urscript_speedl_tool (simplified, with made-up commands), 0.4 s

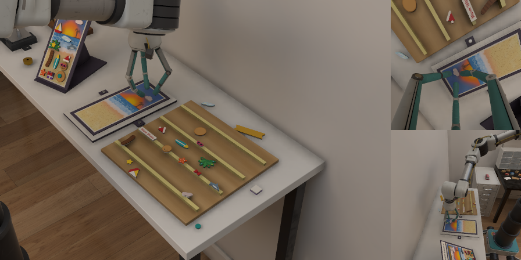R -128 887 1212, 0 100 2, -95 -1 30, 26, tips 0 -19 199, 17 10 200, -17 10 200. Base. Camera 925, 0 65 76, 100 0 0

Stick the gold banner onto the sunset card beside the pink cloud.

speedl(in_tool([0.002, 0.000, -0.001, 0.00, 0.00, 0.00]), a=5)
rq_move(217)
set_thumb([0.000, 0.000, 0.000])
set_index([0.000, 0.000, 0.000])
set_middle([0.000, 0.000, 0.000])
set_base([0.000, 0.000, 0.000])
